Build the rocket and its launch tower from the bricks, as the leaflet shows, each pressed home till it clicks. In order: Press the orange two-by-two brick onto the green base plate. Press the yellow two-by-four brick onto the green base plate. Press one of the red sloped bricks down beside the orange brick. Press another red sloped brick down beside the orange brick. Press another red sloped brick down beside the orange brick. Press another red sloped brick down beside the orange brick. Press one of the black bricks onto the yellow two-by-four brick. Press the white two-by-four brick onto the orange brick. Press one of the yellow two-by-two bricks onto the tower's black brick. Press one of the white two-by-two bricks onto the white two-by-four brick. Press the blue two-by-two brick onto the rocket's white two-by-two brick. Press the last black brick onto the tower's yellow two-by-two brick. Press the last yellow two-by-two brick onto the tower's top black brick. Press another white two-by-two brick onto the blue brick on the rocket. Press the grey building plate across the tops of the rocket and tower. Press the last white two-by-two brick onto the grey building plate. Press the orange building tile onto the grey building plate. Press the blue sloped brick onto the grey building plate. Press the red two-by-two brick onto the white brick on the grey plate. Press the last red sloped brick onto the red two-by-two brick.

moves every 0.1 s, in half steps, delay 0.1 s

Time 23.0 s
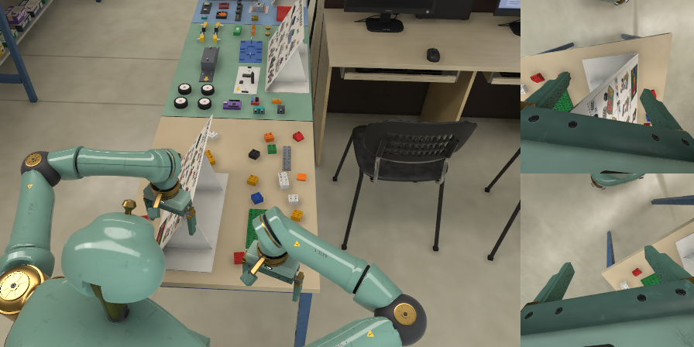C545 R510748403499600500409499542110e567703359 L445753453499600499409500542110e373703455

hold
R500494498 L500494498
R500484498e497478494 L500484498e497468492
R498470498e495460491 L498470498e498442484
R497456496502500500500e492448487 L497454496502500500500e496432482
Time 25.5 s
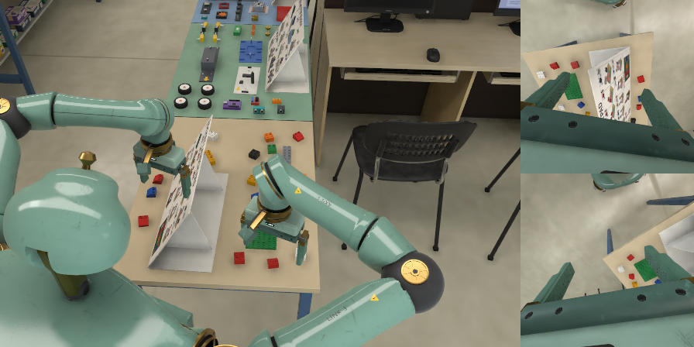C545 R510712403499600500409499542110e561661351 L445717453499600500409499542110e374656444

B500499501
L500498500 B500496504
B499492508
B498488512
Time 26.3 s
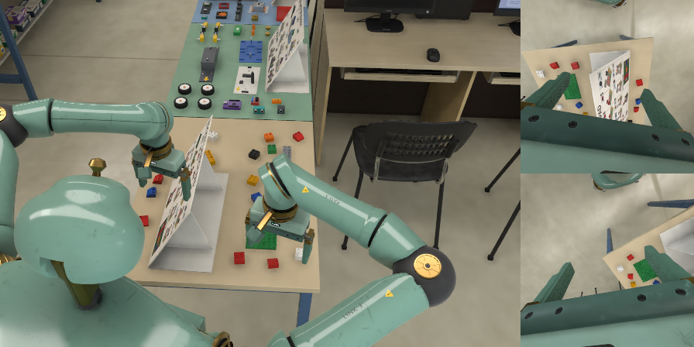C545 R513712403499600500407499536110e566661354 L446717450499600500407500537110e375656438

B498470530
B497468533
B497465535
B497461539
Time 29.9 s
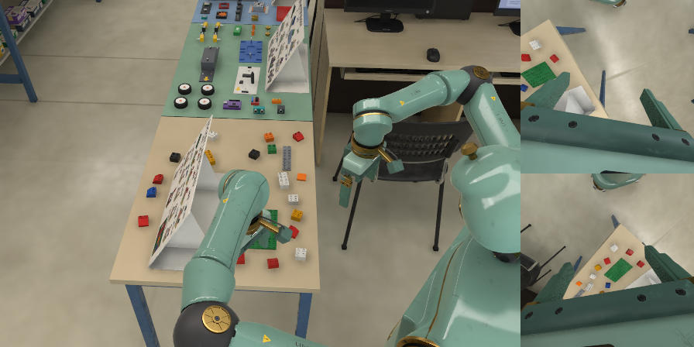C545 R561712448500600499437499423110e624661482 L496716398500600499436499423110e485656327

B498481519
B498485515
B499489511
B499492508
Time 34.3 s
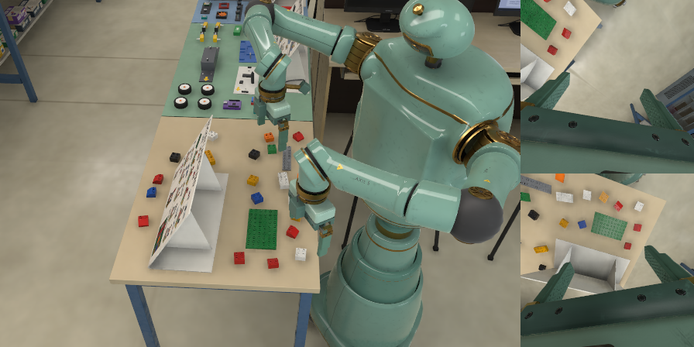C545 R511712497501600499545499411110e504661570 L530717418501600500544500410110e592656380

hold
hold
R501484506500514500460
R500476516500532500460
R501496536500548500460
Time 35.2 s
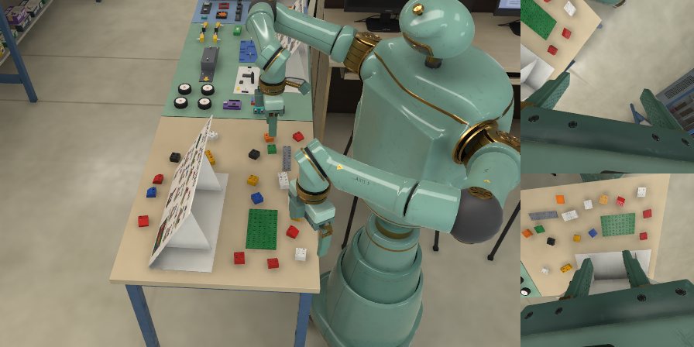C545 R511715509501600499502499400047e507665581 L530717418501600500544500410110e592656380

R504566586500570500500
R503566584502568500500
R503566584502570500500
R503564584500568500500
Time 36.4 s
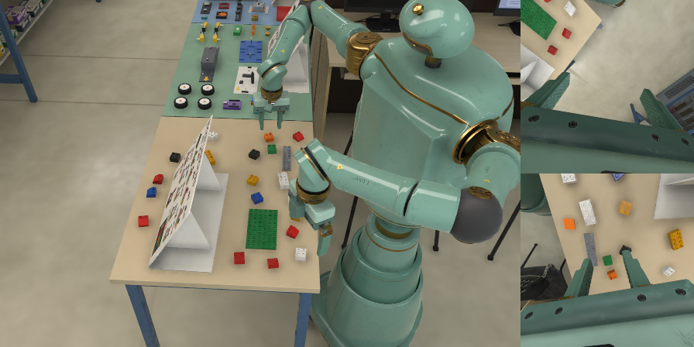C545 R512758563500600500400500496047e547682623 L530716418501600500544500410110e592656380

R503566584500570502500
R503566584500570500500
R503564584500568500500e532508510
R503566584502568500500e521506507
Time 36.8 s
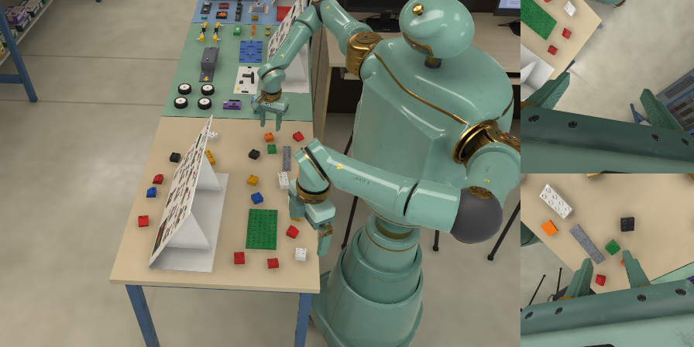C545 R512772581500600500411500546047e557683627 L530716418500600500544500410110e592656380

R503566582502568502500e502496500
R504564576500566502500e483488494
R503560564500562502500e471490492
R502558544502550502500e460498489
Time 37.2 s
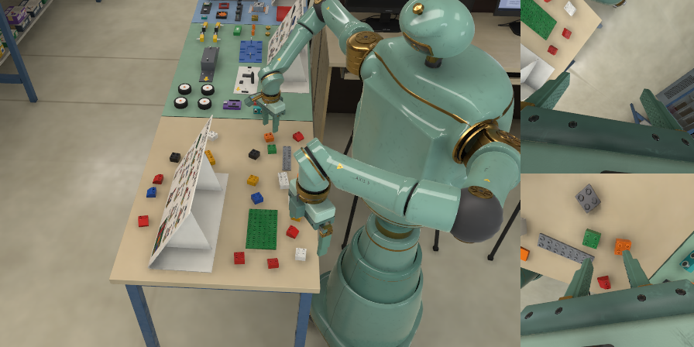C545 R513786598500600500445500583047e558682627 L530717418500600500544500410110e592656380

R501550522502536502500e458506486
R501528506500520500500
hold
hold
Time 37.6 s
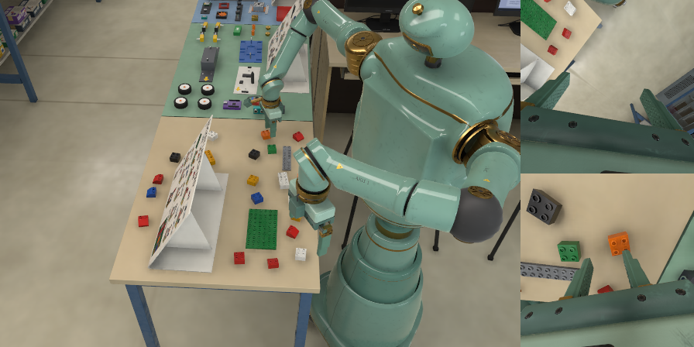C545 R513797604500600500470500595047e550683624 L530717418501600500544499410110e592656380

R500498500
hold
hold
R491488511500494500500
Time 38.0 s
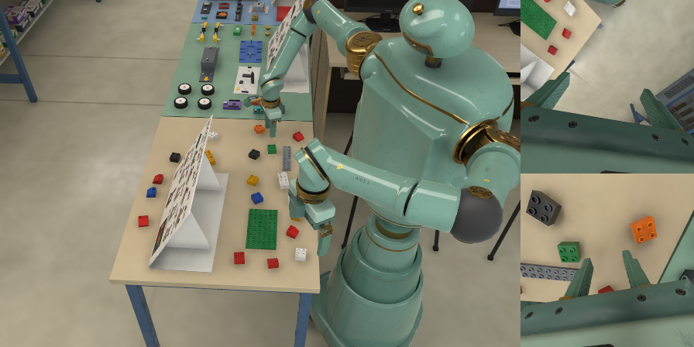C545 R513797604500600500471500596047e550683624 L530717418501600500544499410110e591656380

R479476527500486500500e506488501 Le500500500
R466482547500482500500
R457496556500482500500
R462512545500484500500
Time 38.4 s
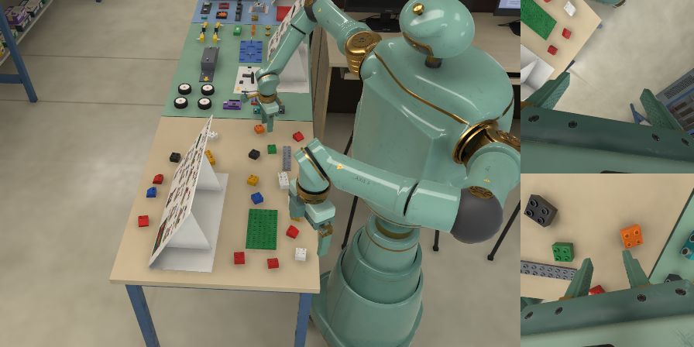C545 R509794610500600500463500593047e551681625 L530716418500600500544500410110e591656380

R476522529500486500500
R490516513
hold
hold
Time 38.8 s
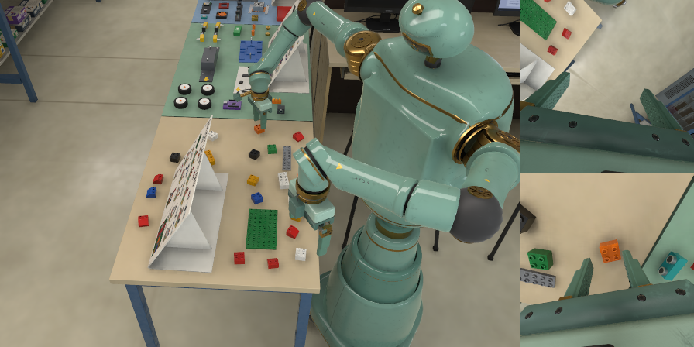C545 R503797617500600500454500589047e546684622 L530717418501600500544499410110e591656380

hold
R499506504
R499516508
R499528508
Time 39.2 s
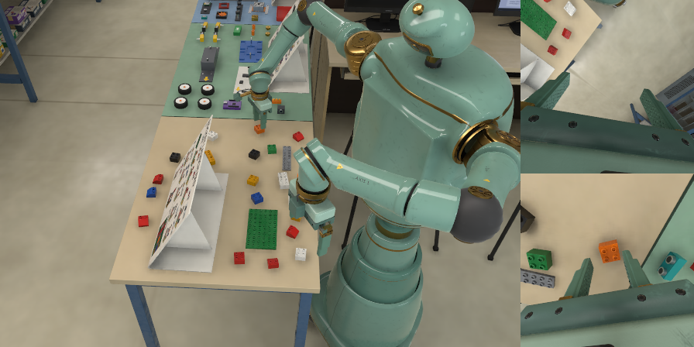C545 R502797617500600500454500589047e545684622 L530717418501600500544499410110e591656380

R500536502500498502500
R500528500
R502518500500500500500
R502508500
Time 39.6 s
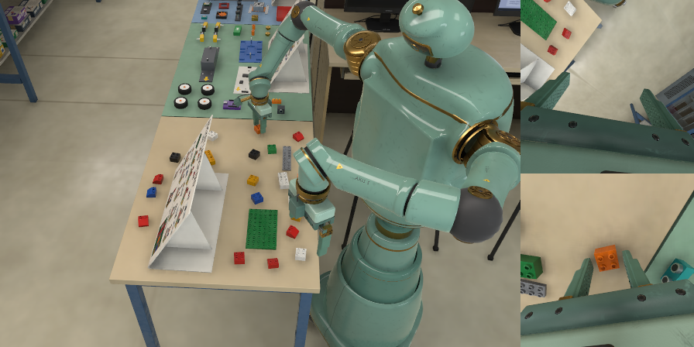C545 R502804618499600500454500589047e540687620 L530717418501600500544499410110e591656380

hold
hold
R500500500500500500472
hold
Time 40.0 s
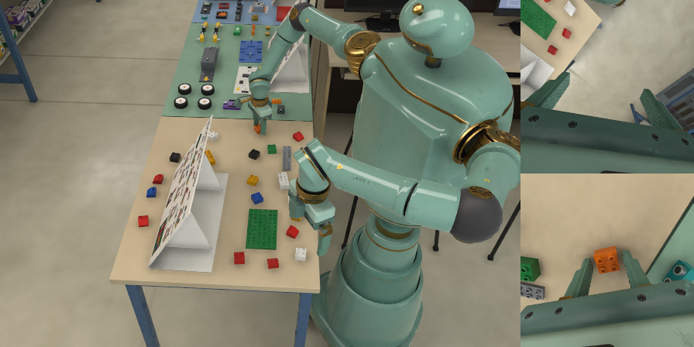C545 R502805618499600500454500589047e539687619 L530717418501600500544499410110e591656380

hold
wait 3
R500494500
R501474496500502500500
R500456486500504500500
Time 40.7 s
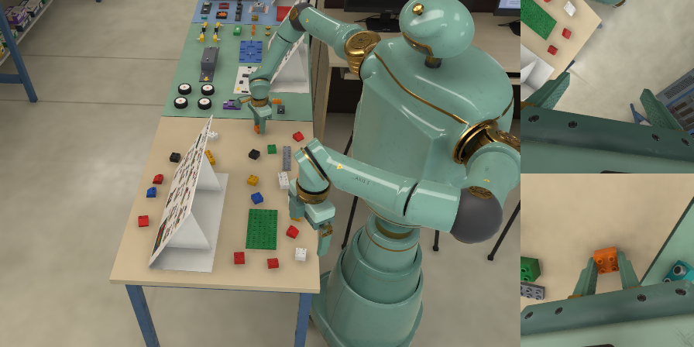C545 R502805618500600500454500589031e539687619 L530717418501600500544499410110e591656380

R502452453500508500500
R503458417500512500500
R500472395500512500500
R499482387500512500500
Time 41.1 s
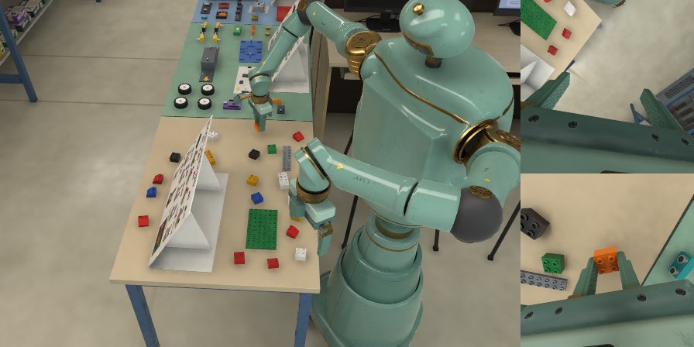C545 R503796609499600500459500591031e545683622 L530716418501600500544499410110e591656380

R501490387500512500500
R503494387500512500500
R503496387500512500500
R503496385500512500500
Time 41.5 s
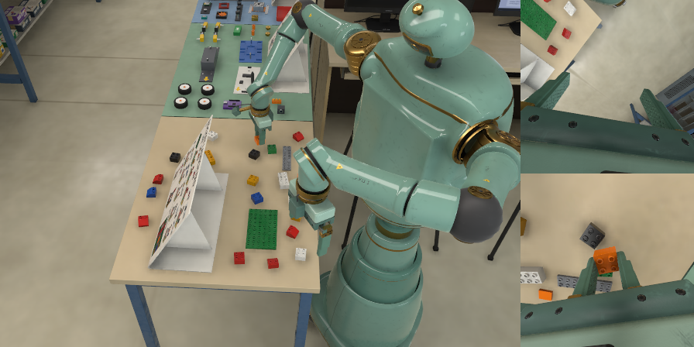C545 R503793585500600500467500594031e539685619 L530717418501600500544499410110e591656380

R503498385498512500500
R503498387498512500500
R503498387500512500500
R503498387500512500500
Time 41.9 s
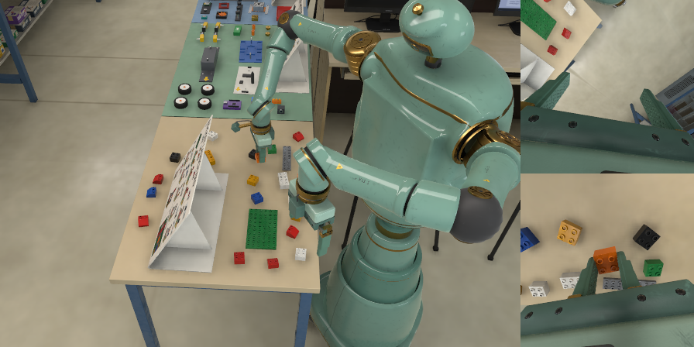C545 R504792560500600500476500597031e528691611 L530717418501600500544499410110e591656380

R503498385500512502500
R503496385498512502500
R501496387498512500500
R501498387500512500500
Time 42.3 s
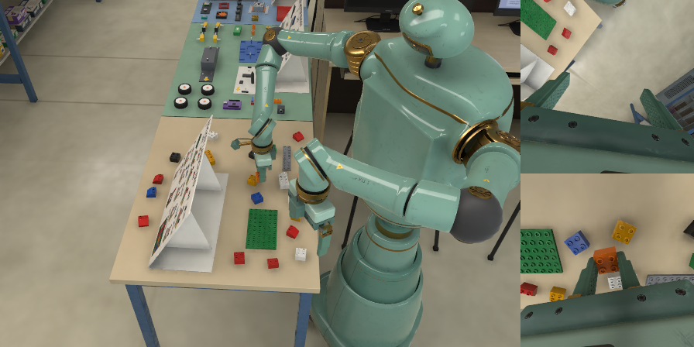C545 R504792536499600500485500599031e516699596 L530717418501600500544499410110e591656380

R501498387500512500500
R503496387498512500500
R503498387498512500500e472520399
R503500387500512502500e478518394
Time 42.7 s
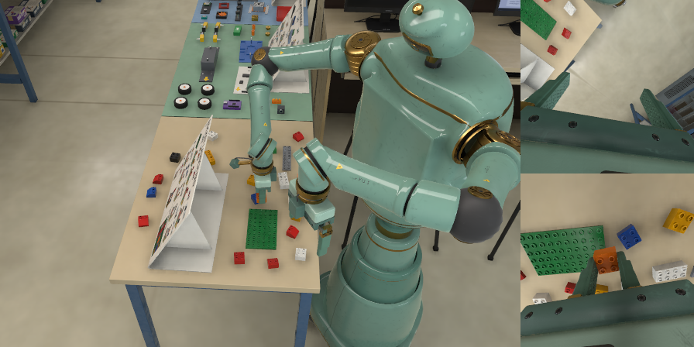C545 R505792512500600500494500600031e508705577 L530717418501600500544499410110e591656380

R502506393500512502500
R503516405500512500500
R502532439498508500500
R501542476498504502500
